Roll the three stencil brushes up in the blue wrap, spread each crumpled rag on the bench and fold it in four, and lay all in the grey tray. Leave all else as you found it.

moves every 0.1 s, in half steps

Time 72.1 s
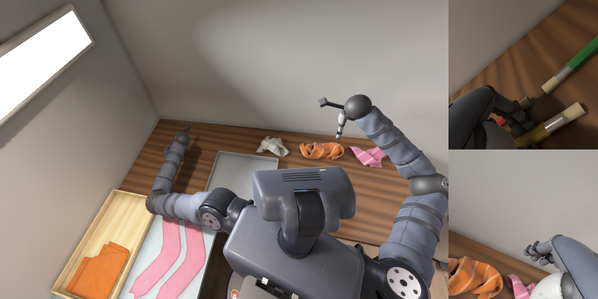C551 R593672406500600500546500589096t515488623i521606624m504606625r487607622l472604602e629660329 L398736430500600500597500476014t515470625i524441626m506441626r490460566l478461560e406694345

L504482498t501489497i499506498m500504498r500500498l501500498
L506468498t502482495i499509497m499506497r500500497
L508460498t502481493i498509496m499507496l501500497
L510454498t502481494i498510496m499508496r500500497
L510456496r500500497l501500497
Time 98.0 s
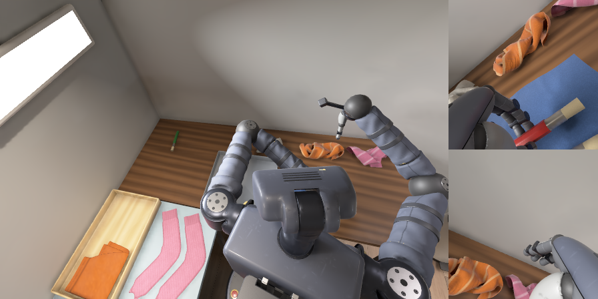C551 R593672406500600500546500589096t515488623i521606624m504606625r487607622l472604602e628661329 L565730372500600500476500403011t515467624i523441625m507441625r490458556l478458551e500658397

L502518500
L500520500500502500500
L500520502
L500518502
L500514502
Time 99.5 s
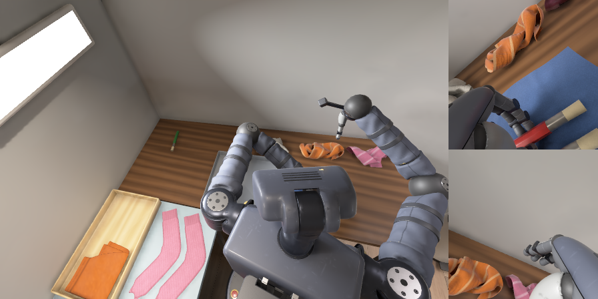C551 R594672406500600500546500589096t515488623i521606624m504606625r487607622l472604602e628661329 L565736372500600501474501403015t515470624i523439625m507439625r490458556l478458551e501662397

Lt500504500i500494500m500494500r500501502l500501501
Lt500503500r501503503l501502505
Lr500501506l500501503
Lr500501504l501502505
Lr500500503l501501504
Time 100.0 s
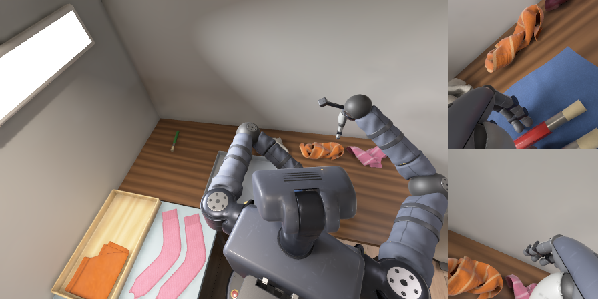C551 R594672406500600500546500589096t515488623i521606624m504606625r487607622l472604602e628661329 L566736372500600501474501403025t515473624i523433625m507433625r490460561l478460555e501662397

Lr500500502
Lr500500502l500500502
Lr500500502l500500502
Lr500500502
Lr500500502
L500496500
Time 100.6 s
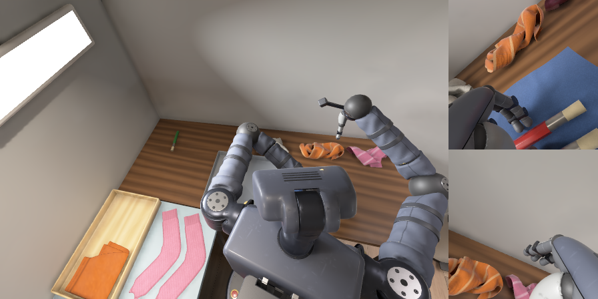C551 R594672406500600500546500589096t515488623i521606624m504606625r487607622l472604602e628661329 L565736372500600500474500403025t515473624i523433625m507433625r490460566l479461560e501662397

L498486500
L498474502
L498464502
L498460502e494470504
L498462504
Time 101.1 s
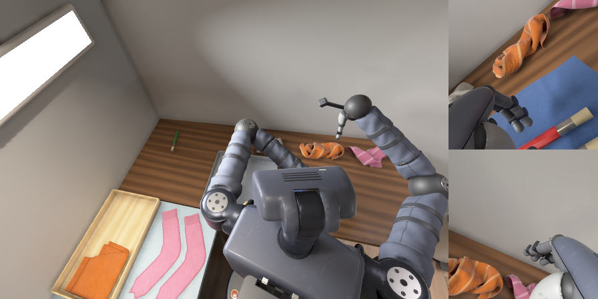C551 R594672406500600500546500589096t515488623i521606624m504606625r487607622l472604602e628661329 L565728373500600501474501403025t515473624i523433625m507433625r490460566l479461560e499658398

L492462510500498500500
L479466517500494500500
L459470526500490500500
L438470540500488500500
L422470547500488500500e407472515
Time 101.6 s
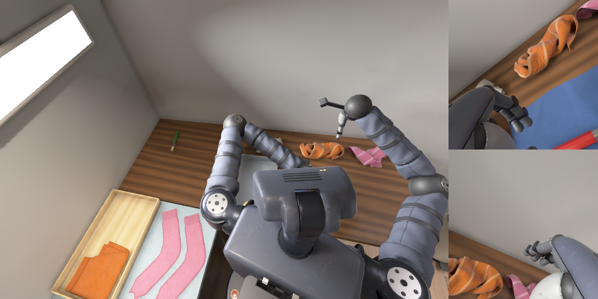C551 R594672406500600500546500589096t515488623i521606624m504606625r487607622l472604602e628661329 L555719380500600501482501402025t515473624i523433625m507433625r490460566l479461560e489652400

L412474555500490500500e392472508
L408478557500490502500e384480502
L410484555500488502500e386490494
L416490553500484500500t500502500i500498500m500498500e398494486
L422494549500480500500e411498483
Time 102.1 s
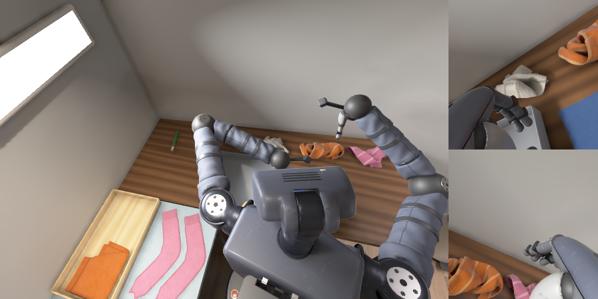C551 R593672406500600500546500589096t515488623i521606624m504606625r487607622l472604602e628661329 L531715394500600500494500400027t515474624i523432625m507432625r490460566l479461560e459648399

L424496547500476500500t500503500i500496500m500497500e421500479
L424498547500476502500
L424496549500476502500t500504500i500497500m500497500
L424496549500476500500
L424498547500476500500t500504500i500497500m500496500
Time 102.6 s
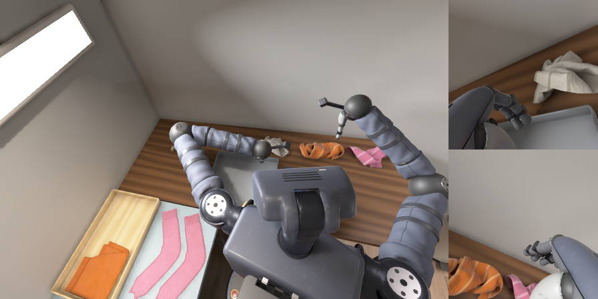C551 R594672406500600500546500589096t515488623i521606624m504606625r487607622l472604602e628661329 L511714407500600500516500401035t515479624i523428625m507428625r490460566l479461560e438649392

L424498545500474500500e437504466
L424498545500474502500t500503500i500496500m500496500e443502466
L422498545500476502500e447506464
L422500543502476500500t500502500e449510462
L420500543502474500500
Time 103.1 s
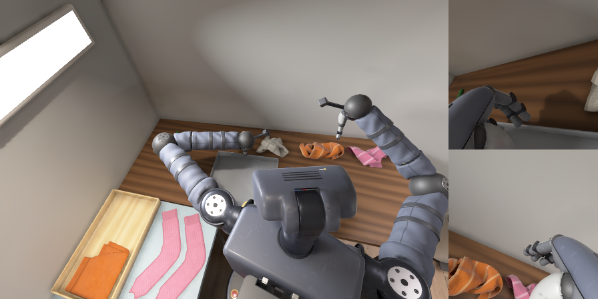C551 R593672406500600500546500589096t515488623i521606624m504606625r487607622l472604602e629660329 L490714419500600500538500407043t514482624i523424626m507424625r490460566l479461560e422650382

L420500541500474500500
L420500541500472500500
L418502539500472502500
L418502539500472502500
L418500539502472500500
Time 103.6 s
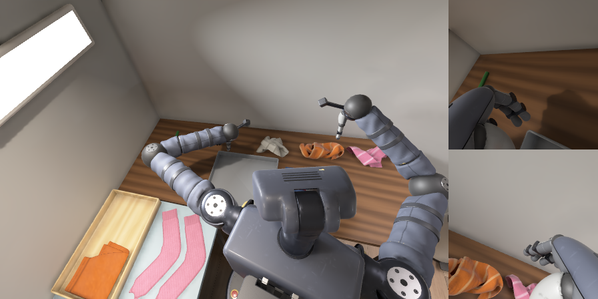C551 R593672406500600500546500589096t515488623i521606624m504606625r487607622l472604602e629661329 L468714429500600500560500420043t514482624i523424626m507424625r490460566l479461560e412654373

L418500539502474500500
L419502537500474500500
L419502537500472502500
L421502537500472502500
L420502539500472500500
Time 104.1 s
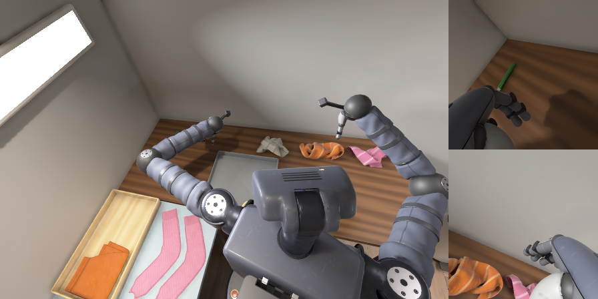C551 R594672406500600500546500589096t515488623i521606624m504606625r487607622l472604602e629661329 L446715439500600499578500438044t514482624i523424626m507424625r490460566l479461560e408655368

L420502539502474500500
L420502539502474502500
L418504541500476502500
L414508543500478500500
Re502500500 L410510545502478500500e510494512
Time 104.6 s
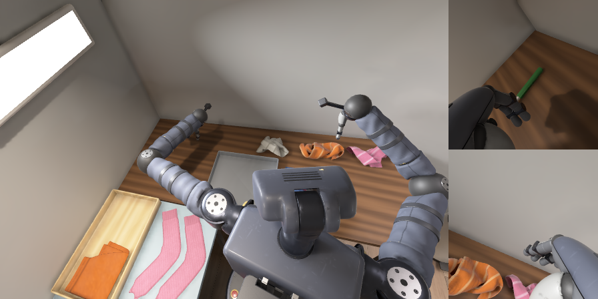C551 R594672406500600500546500589096t515488623i521606624m504606625r487607622l472604602e629661329 L424716450500600499590499457044t514482624i523424626m507424625r490460566l479461560e408656368

L406512547502478500500e517494519
L408512547502478502500e523494527
L414516545500478502500
L422516541502478500500
L433520536502478500500
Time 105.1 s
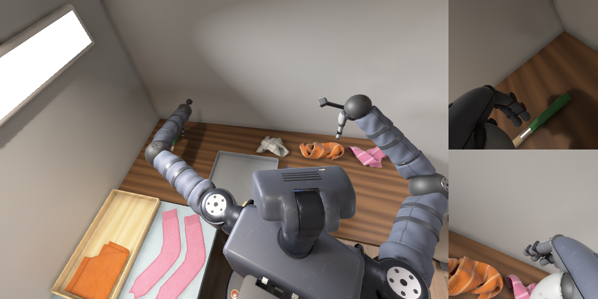C551 R594672406500600500546500589096t515488623i521606624m504606625r487607622l472604602e628661329 L401720462501600500597499476044t514482624i523424626m507424625r490460566l479461560e415655376

L447522528500480502500
L463524523500482502500
L477526515502486502500
L486532509
L490534506500498500500
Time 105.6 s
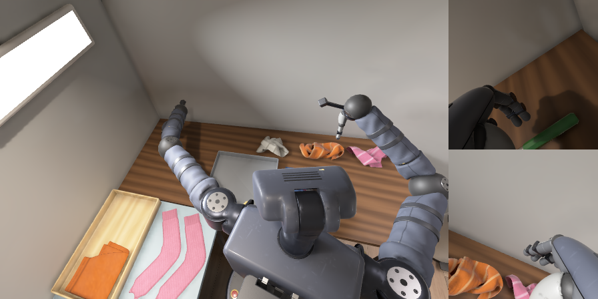C551 R594672406500600500546500589096t515488623i521606624m504606625r487607622l472604602e628661329 L393728466500600500599500488044t514482624i523424626m507424625r490460566l479461560e424659384

L494530504
L498518502
hold
L500500498
hold
